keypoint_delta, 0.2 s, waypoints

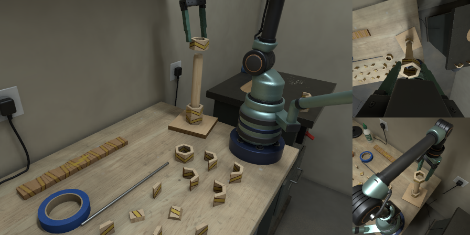R 73 161 900, 16 98 -13, 82 -6 58, 55. Camera 494, 1 46 89, 100 -3 0

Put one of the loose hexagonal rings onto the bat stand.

R500500501507499505492500493
